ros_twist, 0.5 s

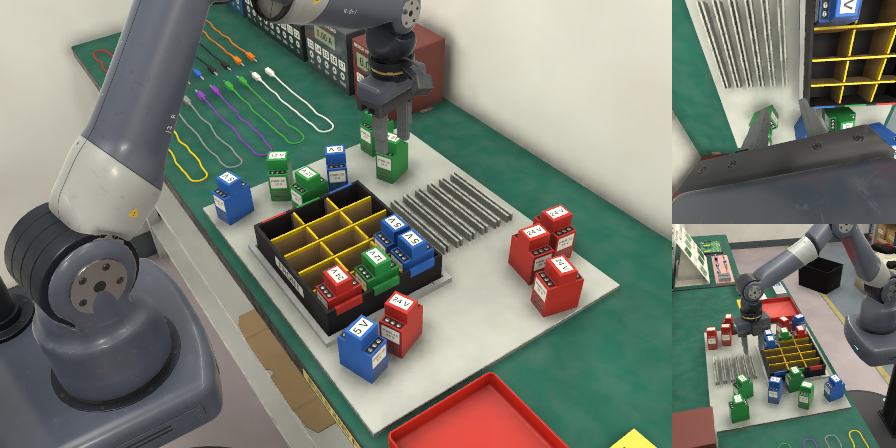R 581 141 149, 0 0 -100, -97 -26 0, 43. Base. Camera 81 -622 756, 34 68 -65, 86 -50 -7

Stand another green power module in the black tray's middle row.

twist: {linear: {x: 0.089, y: 0.140, z: -0.045}, angular: {x: 0.00, y: 0.00, z: 0.29}}
gripper: {position: 0.043}
cmd_vel: {linear: {x: 0.000, y: 0.000}, angular: {z: 0.000}}
